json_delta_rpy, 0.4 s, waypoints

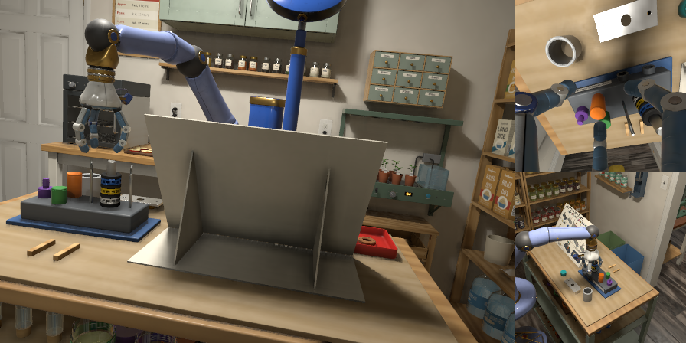R 560 -76 175, 0 0 -100, 40 92 0, 65, tips 0 -41 147, 35 20 147, -35 20 147. Base. Camera 1144 658 313, -87 -45 -18, -47 88 11

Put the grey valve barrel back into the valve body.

{"arm": {"position": {"x": -32.5, "y": -67.8, "z": -41.0}, "rotation": {"roll": -0.2, "pitch": 0.4, "yaw": -12.5}, "grip": 0.47, "thumb": {"thumb_x": 0.0, "thumb_y": -0.1, "thumb_z": 0.0}, "index": {"index_x": 0.9, "index_y": 0.4, "index_z": -0.1}, "middle": {"middle_x": 0.3, "middle_y": 0.1, "middle_z": -0.1}}, "base": {"forward": -0.1, "left": 0.1, "turn_left": 0.0}}
